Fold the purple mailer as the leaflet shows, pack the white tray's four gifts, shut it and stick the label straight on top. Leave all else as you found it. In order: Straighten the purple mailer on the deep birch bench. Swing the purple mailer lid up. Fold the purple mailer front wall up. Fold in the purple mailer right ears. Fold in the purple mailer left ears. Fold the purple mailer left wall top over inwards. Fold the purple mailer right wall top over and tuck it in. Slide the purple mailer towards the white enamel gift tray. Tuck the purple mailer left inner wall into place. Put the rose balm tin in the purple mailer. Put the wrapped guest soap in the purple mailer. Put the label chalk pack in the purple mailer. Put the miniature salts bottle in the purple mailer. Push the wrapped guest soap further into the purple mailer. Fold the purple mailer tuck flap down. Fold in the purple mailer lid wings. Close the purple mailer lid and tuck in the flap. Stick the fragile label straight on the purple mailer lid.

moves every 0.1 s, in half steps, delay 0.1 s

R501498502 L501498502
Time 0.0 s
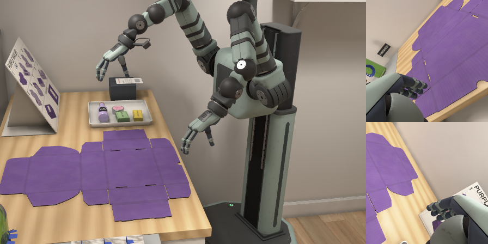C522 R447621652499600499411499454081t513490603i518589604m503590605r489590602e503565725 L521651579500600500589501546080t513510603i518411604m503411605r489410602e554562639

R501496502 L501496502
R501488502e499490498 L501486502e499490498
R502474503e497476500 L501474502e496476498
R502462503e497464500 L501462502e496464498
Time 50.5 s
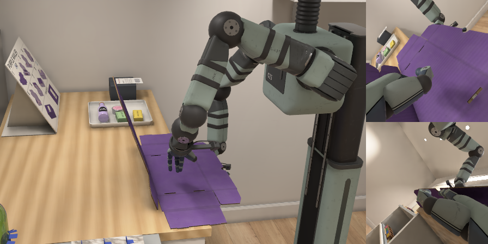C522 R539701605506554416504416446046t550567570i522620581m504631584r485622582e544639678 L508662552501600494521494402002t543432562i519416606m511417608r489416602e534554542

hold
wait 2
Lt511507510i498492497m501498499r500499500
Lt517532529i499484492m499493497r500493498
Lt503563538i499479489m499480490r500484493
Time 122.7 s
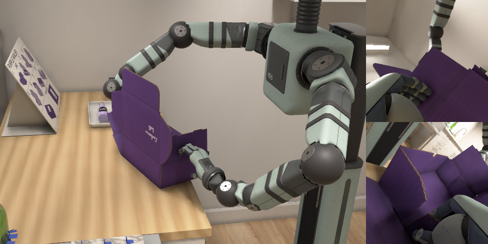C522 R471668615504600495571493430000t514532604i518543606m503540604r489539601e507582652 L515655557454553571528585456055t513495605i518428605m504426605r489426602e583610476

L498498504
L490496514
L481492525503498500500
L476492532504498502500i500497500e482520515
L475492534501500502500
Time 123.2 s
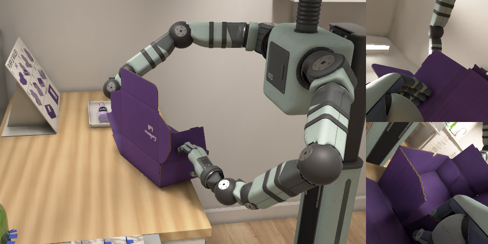C522 R471668615504600495571494430000t514532604i517543606m503540604r490538601e507582652 L512654560453551572528586457054t513495605i518428605m504427605r489426602e580612478

L477494531491500494500m500500501
R504508502t498526487i498480490m501496498r501499500 L480494527478500486500i499497500m499499501
L486496522472500481500i499500500m499497501
L491498519469500480500i500501500m499496501
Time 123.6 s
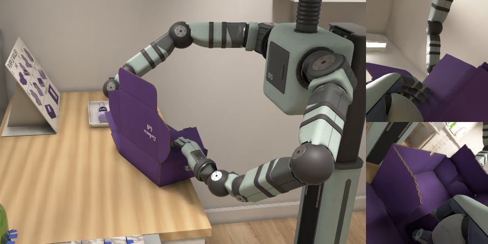C522 R471668615504600495571493430000t514532604i518543606m503539604r490537601e507583652 L508653565457562566534578448055t513495605i517425605m503429605r489426602e577608478

L495502513468500479500i501502500m500496501
L496502512468500479500
L495504513467500477500m500495501
L495504513465502478500m500496501
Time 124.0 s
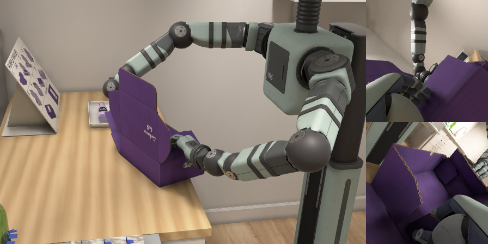C522 R471668615504600495571494430000t514532604i518543606m503539604r491537601e507582652 L507653566466578552543562435055t513495605i518427605m503428605r489426602e572600477

L496506512466502480500e464470511
L497506510468500479500
L497508510468500479500
Rt497526487m501497499 L495510511467500477500
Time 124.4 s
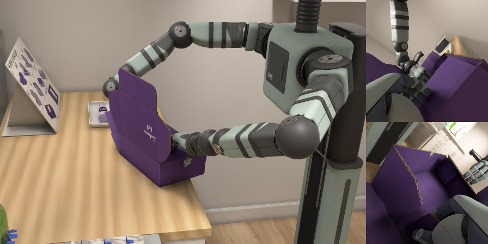C522 R471668615504600495571494430000t514532604i518543606m503539604r491537601e507582652 L507654568478592533550539423056t513495605i518427605m503426605r489426602e564593479

L497518510467500477500
L496524508468500479500
L496532505475500486500m501500501
L498538501484500492500m501501501
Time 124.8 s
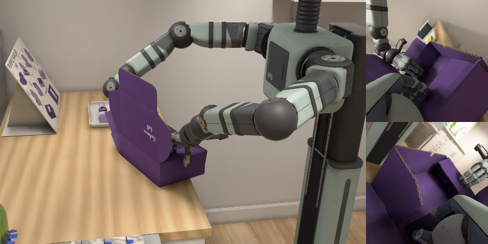C522 R471668615504600495571493430000t514532604i518543606m504540605r491537601e507582652 L506658569492599512554514417056t513495605i518427605m503424606r489426602e553587487

L504538492490500492500m500502500
L506536484491500494500i499501500m500502500
L505524487m500502500
L504512492498500497500m500502500
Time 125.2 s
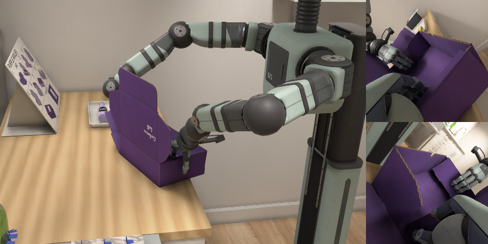C522 R471668615504600495571493430000t514532604i518543606m504540605r491537601e507582652 L506665567496600505554506416057t513495605i518426605m504425606r489426602e552588489

Rt496526487m499497499 Li500502500m500503500
Li500503500
Lt500499500i500501500m500501499r500502500
L502506499497498500500t500496500m500500499r500505500
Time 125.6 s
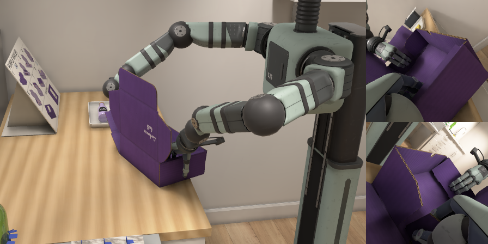C522 R471668615504600495571493430000t514532604i518543606m503540605r491537601e507582652 L506665567497600505554506416056t513495605i518426605m504426606r489426602e551588489

Rm501496498r500499499 L503508500496498498500r500505500
L504510502t500496500r500499500e495508506
L504510502498498497500t500496500r500499500e495508506
L506510501495498496500e493506507
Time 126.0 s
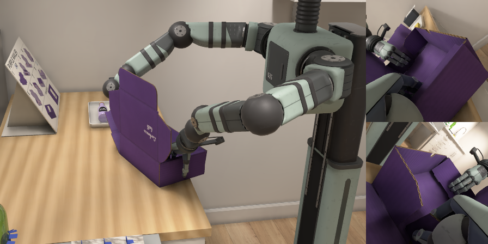C522 R471668615504600495571493430000t514532604i518543606m504540605r490537600e507582652 L506666568497600503555504417053t513491605i517425605m504425605r489427602e551589490

Lt500496499
L504506499496500498500t500496500
L504506499498498497500i500501500
L504506499497498495500t500497500
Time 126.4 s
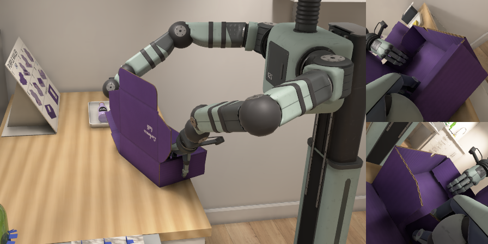C522 R471668615504600495571493430000t514532604i518543606m504540605r490537600e507582652 L506667568499600501556501417048t513486604i517425605m504425605r489427602e549589491

L505506497495500496500t500497500
Lt500497500
L505504497496500498500t500497500
L505506497495500496500
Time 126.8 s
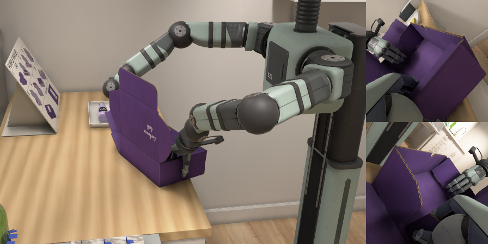C522 R471668615504600495571493430000t514532604i518543606m504540605r490537600e507582652 L507667568500600498556498417045t513483605i517425605m504425605r489427602e549588492

L505506497t499497500
L505504497497500495500
L505504494t500498500
L505504494495500496500t500497500
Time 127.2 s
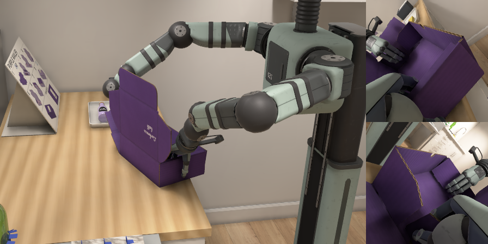C522 R471668615504600495571493430000t514532604i518543606m504540605r490537600e507582652 L507667567502600496556496417042t512480604i517425605m504425605r489427602e548588493

L505506494
hold
Lt500497500
hold
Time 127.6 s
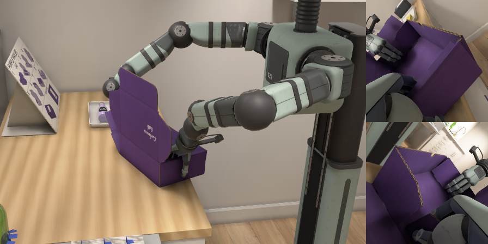C522 R471668615504600495571493430000t514532604i518543606m504540605r490537600e507582652 L507668567503600495556494417038t513476604i517425605m504425605r489426602e547587493

hold
Lt500498500
hold
Rt495525487i498479489m500497498
Lt500499500
Lt500499500
Lt500499500
Lt500499500
Lt500498500
L505502497509500506500
L505502494520500511500t499498500
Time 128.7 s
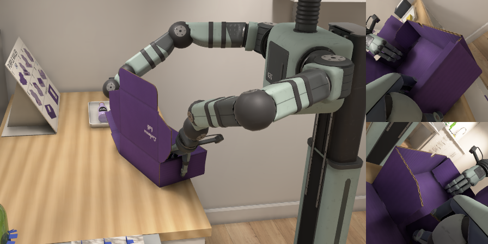C522 R471668616505600495571493430000t513532604i517543606m504540605r490537600e507582652 L507668567500600499556499417035t513472605i517425605m504424605r489426602e548588492

L509502491525500514500t499497500
L507500493524500517500r500501500
L505498494524500517500t500497500
L505498494526500516500t500499500
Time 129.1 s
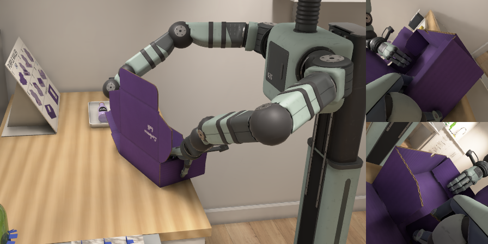C522 R471668615504600495571493430000t513532604i517543606m504540605r490537600e507582652 L508668566490599514555517418033t512470605i517425605m504425605r489426602e558593484

L505498494527498518500t501490496i500509500m500504500r500502500
L505498494524498517500t503478490i500516500m500508500r500504500
L502498496515500511500t504471484i500521498m500510499r500506500
Lr500505500
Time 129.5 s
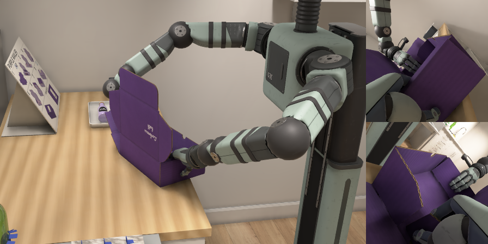C522 R471668615504600495571493430000t513532604i517543606m504540605r490537600e507582652 L508668565480594529553535423019t513465603i518434605m504433605r489431602e565599480

Lt504473485i500516497m500506499r500505500
Lt504472485r500505500
Lr500505500
Lt504472484i499512498r500505499
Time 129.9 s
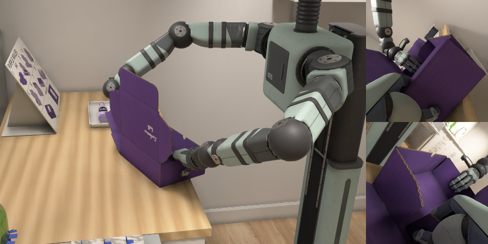C522 R471668615505600495571493430000t513532604i517543606m504540605r490537600e507582652 L508668565481594528553534422016t513464603i518436605m504435604r489435602e565598480

Rm500497499r500498499 Lr500502500
L499496506503500500500t503479489i499509499m500501500r500501500
L497496507494500495500t501492497i500503500r500499500
L497498510485500489500t500501500i501499500m500499500e473488514
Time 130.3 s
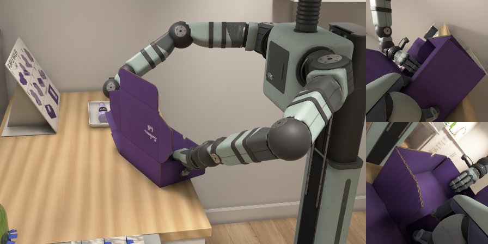C522 R471668615504600495571493430000t513532604i517543606m503540605r490537600e507582652 L508668565483595526554531421016t513465603i517436605m504435604r489435602e564597481

Ri498478489r501497499 L494500512478500486500r500499500
L494502512477500485500
L494506509476500483500
L496506508477500485500t500495499r500501500
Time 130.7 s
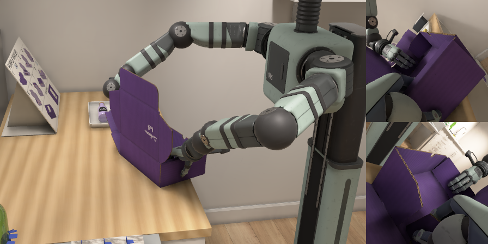C522 R471668615504600495571493430000t513532604i518543606m503540605r490536600e507582652 L508668566493599510556512418023t513471604i518435605m504434604r489434602e555592486

L496504505483500490500t500493498
Lt501491498r500502500
Lt501490497i499501500r500502500
Lt501489497r500502500
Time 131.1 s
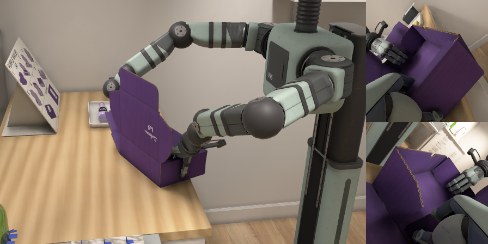C522 R471668615504600495571493430000t513532604i518543606m503540605r490536601e507582652 L507668567498600503556504417024t513471605i518435605m504434604r489436602e551590489

Lt501488496i499502500r500502500
Lt501487496r500502500
Lt501486496r500502500
L500502503t501486495m500501500r500502500
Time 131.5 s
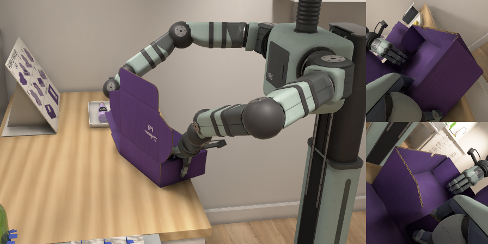C522 R471668615504600495571494430000t513532604i518543606m503540605r490536601e507582652 L508668566498600503556504417022t513470605i517435605m504434604r489437602e551590489

Lt501485495i500501500m500502500r500502500
Lt501485494m500503500r500503500
Lt500497499i500499500m500500501r501501500
Lt500501500m500503501
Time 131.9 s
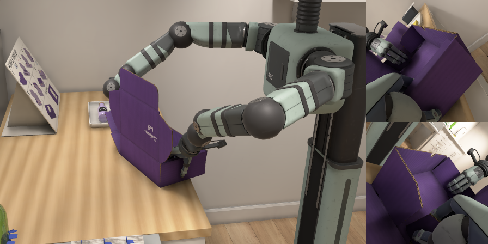C522 R471668615504600495571494430000t513532604i518543606m503540605r490536600e507582652 L508668566498600503556504417020t513468604i517436605m504436605r489437603e551590489

Lt500495498i500503500m500501500r500502499
Lt502481492i500511499m500504499r500503499
Lt504469484i500517496m500507498r500504499
Lt504468483i500516496m500508498r500504499
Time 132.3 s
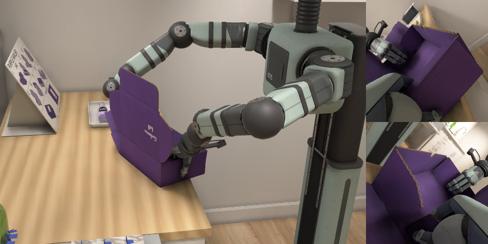C522 R471668615504600495571494430000t513532604i518543606m503540605r490536600e507582652 L508669566498600503556503417012t514465603i518442604m504440604r490440602e551590489

L498498504504500502500t503474485i499513496m500506498r500504500
L498496501511500509500t502479489i499512497m500504499r500503500
L500494500520500515500t502479488r500503500
L502494496524500517500t502479488i500513496m500504499r500503500
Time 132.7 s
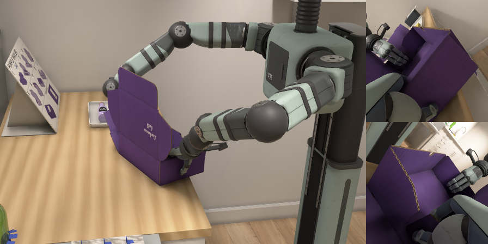C522 R470668615504600495571494430000t513531604i518543606m503539605r491535600e507582652 L508668566493599510556512418004t514460601i517444604m504443604r490443602e555593486

L502494496526500516500t502478488i500514495m500505499r500504499
L504492495527500518500t502477487
L504490495525500519500t502474485i499511496m500502499
L504490495519500513500i499509498r500501500
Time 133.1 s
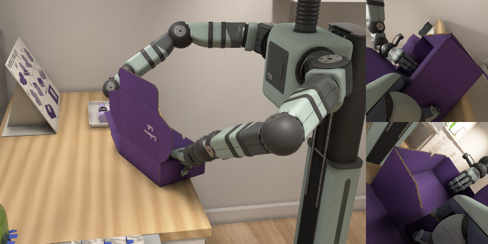C522 R471668615505600495571493430000t513532604i518543606m503540605r490536601e507582652 L508668566483595525554530421006t513466604i517447603m504447603r490446601e563597481

Li500508498m500499500
Rt496525488r501496498 L501494502
L501496504507500507500
hold
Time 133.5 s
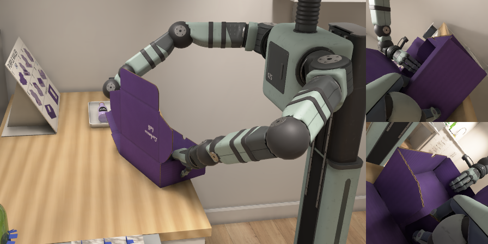C522 R471668615504600495571493430000t513532604i518542606m503540605r490536601e507582652 L508668565481595527554533422008t513467604i518447603m504445603r489445601e564598481

L501494502t504469483m500503500
L501496502504502502500t502477489i500506498m500502499r500501500e506508498
L499496506495502496500t500493498i500502500m500501500r500501500e492502506
L497498507487500492500t500501500i500499500m500499500r500499500e475486513
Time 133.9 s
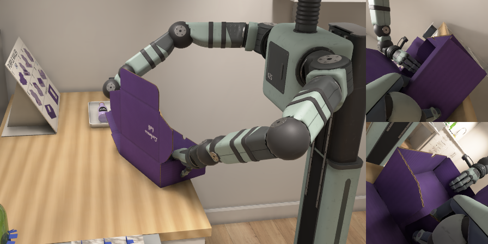C522 R471668615504600495571493430000t513532604i518542606m503540605r490536601e507582652 L508668565484596524554529421008t513467604i518447603m504446603r489446601e563598481

L496500508482500488500m500498500
L496506508477500485500
L497506507474500484500
L500506503477500485500
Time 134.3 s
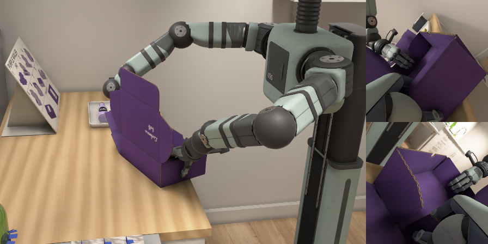C522 R471668615504600495571493430000t513532604i518542606m503540605r491536601e507582652 L507668567495600507556509418015t513472605i518445603m504444603r489444601e555592486

L500506500485500489500t500495499
Lt500494498
Lt500493498r500501500
Lt500492498
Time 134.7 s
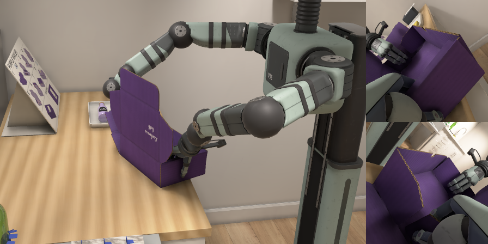C522 R471668615504600495571493430000t513532604i518542606m503540605r490536601e507582652 L508668567498600503556504417015t513472605i518445603m504444603r489445601e551590489

L502504499
Lt500492498r500501500
Lt500496499i500495502m500498502r500501501
Lt500498499m500501502
Lt500499500r500499500
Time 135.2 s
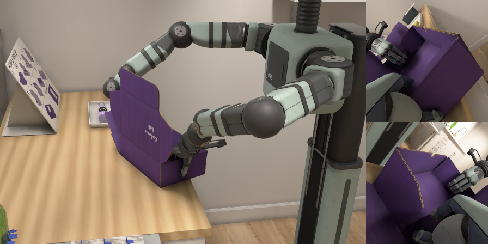C522 R471668615504600495571493430000t513532604i518542606m503540605r491536601e507582652 L508668566498600503556504417016t513471605i518442605m504443604r489445602e551590489

Lm500504500
Lt500497499i500501500m500499500r500501500
Lt501484494i500508498m500503499r500502500
Rr501496497 Lt503472488i499515496m500506498r500503499
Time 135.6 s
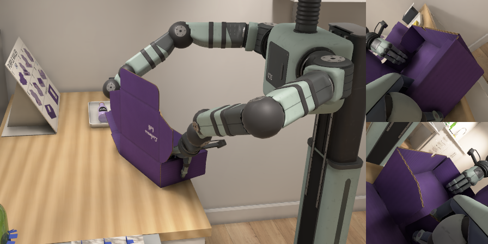C522 R471668615504600495571493430000t513532604i518542606m503540605r490536601e507582652 L508668566498600503556503417015t513471605i518442605m504444605r489445602e551590489

Lt504468482i499517494m500510496r501505498
L498498504502500503500t504472485
Rt496525488r500498498 L500496503511500509500t503475486i500513496m500508497e523520481
L500494500520500515500
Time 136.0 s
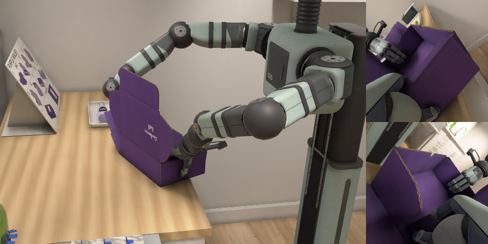C522 R471668615504600495571493430000t513531604i518542606m503540605r491536600e507582652 L508669566495600508556509418003t513464603i518448604m503448604r490447601e553591487

L500494497526500516500
L502492496527500518500i499513495
L502494496525498519500
L503492498525498519500
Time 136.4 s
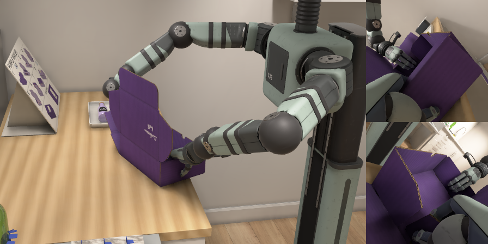C522 R471668615505600495571493430000t513532604i518542606m503540605r490536600e507582652 L508668566485596522554526420004t513466603i517449604m503449604r490448601e562597482

Lt503472485i500510496m500505498
L503492500
Lt504469483i500507497m500502498r499500501
L501494502509502506500
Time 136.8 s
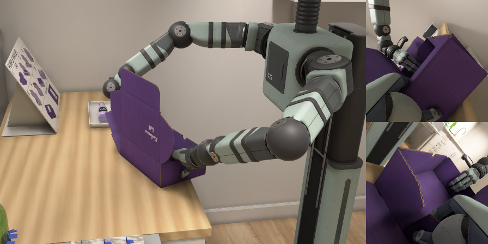C522 R471668615505600495571493430000t513532604i518542606m503540605r490537600e507582652 L508668565482595526554532422005t513469604i518451603m503451604r490449601e564598481

hold
Li499508498m501503499r500502500
Rt497518493i498485493m500498499r501497498 L501494502505500504500
Rt499505498i499495498m500499499r500499500 L501496502497500500500
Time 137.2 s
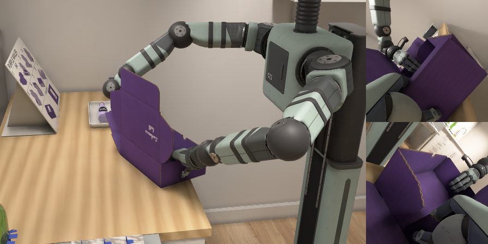C522 R471668615505600495571493430000t513531604i518542606m503540605r490537600e507582652 L508668565482595526554532422006t513469604i517450603m504450603r489449602e564598481

Rt500499500i500501500m500501500r500501500 L502500503491500494500r500503499
L502504503487500492500
Ri500501500m500502500r500502500 L502508503485500489500
Rt500500499i500501500 L504508502482500488500t504470484i500511496m500507498r501504499
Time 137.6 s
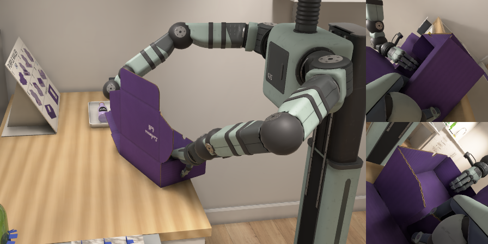C522 R471669615505600495571493430001t513529604i518544606m503541605r490538600e507583652 L508668566489598517555520419004t513465603i517449604m504449604r489448602e559595483

Rt500498499i500503500m500504500r500504500 L506510501483498490500
Rt500494500i500510500m500509500r500507500 L504510499490498492500
R503490500t500489500i500512499m500511500r500511501
R502464499t500489501i500512500m500511500r499513502
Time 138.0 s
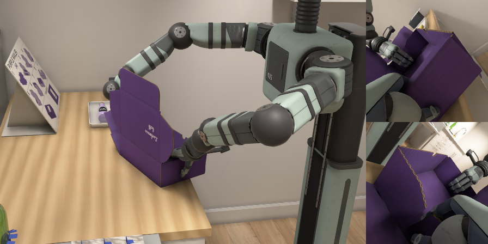C522 R471668615505600495571493430018t513521604i518554605m503551605r490547601e507583652 L508668566493599510557512418003t513465604i517449604m504448604r490448602e556592485

R500436500t500489500i500511500m500513500r499514502
R501422502t500490500i500510500m500513500r499515501 Lt503472484i500513495m500508496r500505498
R501420509500502500500t500489500i500511500m500513500r500516500
R499424530500510500500t500489500i500511500m500512500r500514500
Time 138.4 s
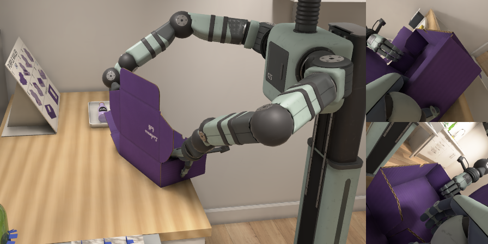C522 R471654616505600495571493430042t512511604i518565605m503565605r489563602e508571655 L508669566493599510557512418003t513465604i518449604m504449604r489448602e556592485

R496426554501518502500r500510500
R496430574501524502500t500497500m500505500
R500438573503526500500 L505508497496500498500
R513462542502522499500t500502500 L505508487496506498500
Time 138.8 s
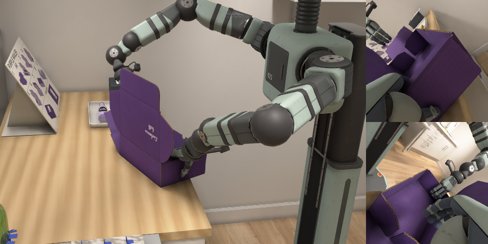C522 R470639629503600495559495419056t512504604i518573606m503573605r489573602e513559667 L508668566493599509556512418003t513465604i518449604m504449604r489448602e556592486

R527486508500518500500e519486541 L506510474499512498500e510504490
R539498490500518500500e519492541 L505510462499516498500t503473485i499513495m500508497r501505498e517502486
R548498485500518500500e523490543 L505510455499518498500
R555498484500520500500e527490545 L504508453499520498500
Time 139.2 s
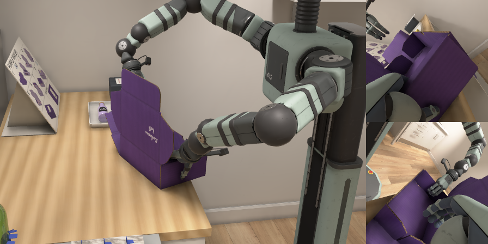C522 R477638629503600495547494412055t512505604i518573606m503573605r489573602e519555677 L508669561494599510547512412003t514464603i517447604m503448604r489449601e558591483

R558498481500522500500e529494545 L505508452497522500500
R557498480500522500500e530494542 L504510453497522500500t502475486i500516494
R557498480500522500500e528500539 L502508454499522498500
R555498478502522499500e525502536 L503508456498522497500
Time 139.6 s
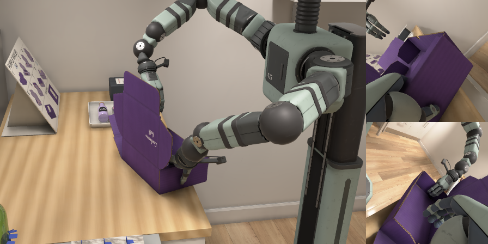C522 R490638625502600495530494405055t512505604i518573606m503573605r489573602e525554687 L508669552496599511530512405003t515463603i517447604m503449604r490451601e560589482

R551498479502520499500e522504531 L503510459496520498500
R545498481500516500500 L502508464497516500500t500476487
R536498485500512500500 L504508470499512498500
R520498491500508500500 L505508479499508498500
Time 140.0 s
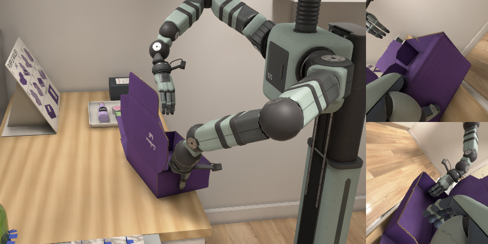C522 R498638622501600495520495402055t512505604i518573606m503573605r489573602e530554693 L508669547497599511520512403003t515463603i517447604m503449604r490451601e560587482

hold
R502500499 Lt499476486
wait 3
R503498498 Lt498476487
R502498496
